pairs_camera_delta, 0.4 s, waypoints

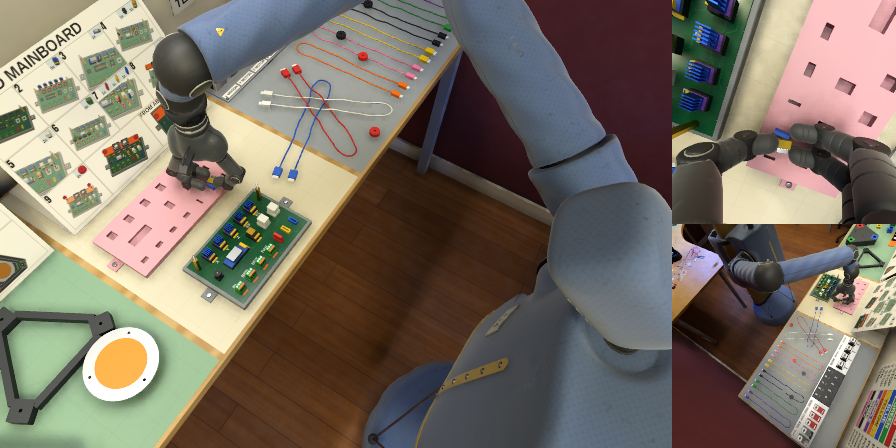R -260 -85 1051, -2 51 86, -98 -19 9, 12, tips 0 -18 158, 15 16 160, -15 17 160. Base. Camera 1618, 3 -52 -85

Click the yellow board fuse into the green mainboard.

position x=-6 y=-9 z=+5 rotation rx=-0.9 ry=+0.0 rz=+0.2 grip=-4 thumb thumb_x=+0 thumb_y=+1 thumb_z=-1 index index_x=+0 index_y=-2 index_z=-1 middle middle_x=+0 middle_y=-2 middle_z=-1 | base forward=+0 left=+0 turn_left=+0.0
